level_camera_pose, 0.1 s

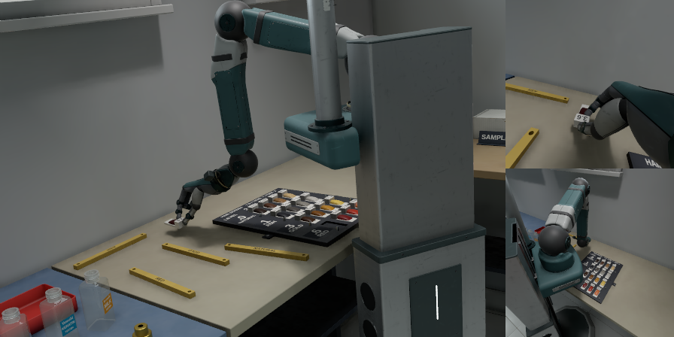R -250 534 1527, -50 84 -20, -62 -19 76, 6, tips 15 32 124, 16 61 125, 6 44 68. Base. Camera 582, -3 26 96, 99 11 0
R437633632450584480438481576006t500500500i500500500m500500500 B500500500

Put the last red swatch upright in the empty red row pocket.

R444628633468594486426485566000t500506499i501495499m500500497
